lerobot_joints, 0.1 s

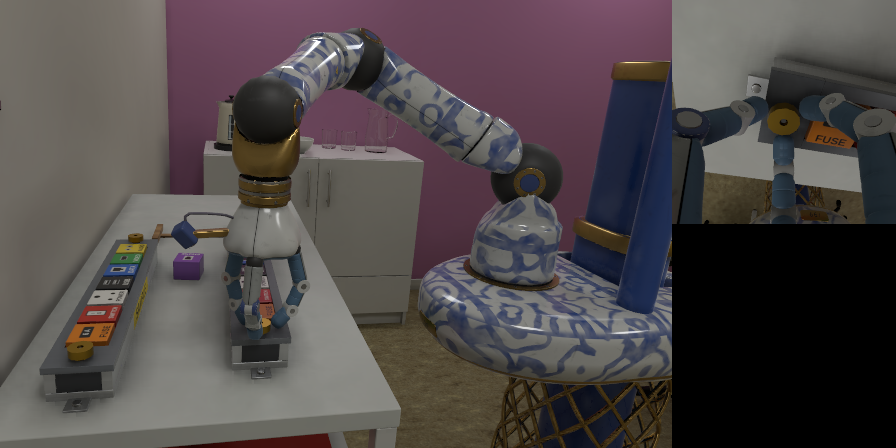R joints 29 59 77 98 120 -75 -8, 516 150 920, 1 -1 -100, -36 -93 0, 29, tips 0 -23 146, 20 11 147, -19 11 146. Torso joints 510. Base. Camera 601 730 1214, -28 -92 -28, -96 27 6
{"j1.pos": 28.9, "j2.pos": 58.6, "j3.pos": 76.9, "j4.pos": 97.9, "j5.pos": 119.7, "j6.pos": -74.9, "j7.pos": -7.8, "grip.pos": 20, "thumb_x.pos": 0.0, "thumb_y.pos": -22.6, "thumb_z.pos": 146.2, "index_x.pos": 19.5, "index_y.pos": 11.1, "index_z.pos": 146.6, "middle_x.pos": -19.4, "middle_y.pos": 10.8, "middle_z.pos": 146.0, "t1.pos": 510.0, "forward.pos": 0.0, "left.pos": 0.0, "turn_left.pos": 0.0}

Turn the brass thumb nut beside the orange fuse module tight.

{"j1.pos": 28.7, "j2.pos": 58.5, "j3.pos": 76.8, "j4.pos": 97.8, "j5.pos": 120.0, "j6.pos": -74.9, "j7.pos": -6.7, "grip.pos": 16, "thumb_x.pos": 0.0, "thumb_y.pos": -17.6, "thumb_z.pos": 146.2, "index_x.pos": 15.5, "index_y.pos": 9.1, "index_z.pos": 146.6, "middle_x.pos": -15.4, "middle_y.pos": 8.8, "middle_z.pos": 146.0, "t1.pos": 510.0, "forward.pos": 0.0, "left.pos": 0.0, "turn_left.pos": 0.0}
